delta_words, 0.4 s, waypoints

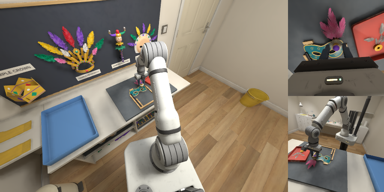R -25 639 694, 0 100 0, 86 0 51, 42. Camera 708, 0 77 64, 100 0 0

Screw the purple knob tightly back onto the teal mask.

R right 1 up 41 near 3 tipaway 5 ccw 3 tipleft 4 open 37
